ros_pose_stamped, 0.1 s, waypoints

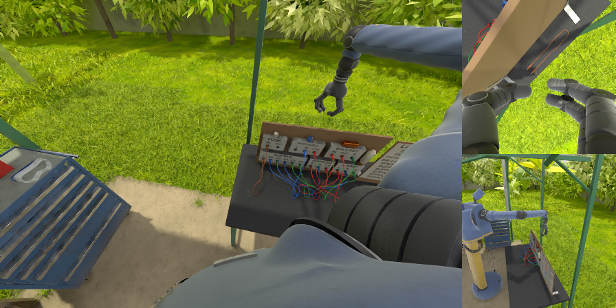R 622 -853 391, -5 0 -100, 99 9 -5, 24, tips 0 -24 159, 15 23 160, -15 23 160. Base. Head -23 49. Camera 127 -43 919, 60 -26 -76, -40 -92 -1
pose: {position: {x: 0.6220, y: -0.8531, z: 0.3912}, orientation: {x: -0.674, y: -0.738, z: 0.017, w: 0.019}}
gripper: {position: 0.0244}
thumb: {thumb_x: 0.0000, thumb_y: -0.0240, thumb_z: 0.1587}
index: {index_x: 0.0152, index_y: 0.0230, index_z: 0.1604}
middle: {middle_x: -0.0152, middle_y: 0.0227, middle_z: 0.1602}
base: {forward: 0.0000, left: 0.0000, turn_left: 0.000}
head: {pan: -0.407, tilt: 0.851}

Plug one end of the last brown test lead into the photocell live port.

pose: {position: {x: 0.6011, y: -0.8985, z: 0.3668}, orientation: {x: -0.792, y: -0.609, z: 0.023, w: 0.029}}
gripper: {position: 0.0243}
thumb: {thumb_x: 0.0000, thumb_y: -0.0249, thumb_z: 0.1588}
index: {index_x: 0.0152, index_y: 0.0238, index_z: 0.1600}
middle: {middle_x: -0.0152, middle_y: 0.0231, middle_z: 0.1598}
base: {forward: 0.0000, left: 0.0000, turn_left: 0.001}
head: {pan: -0.396, tilt: 0.851}
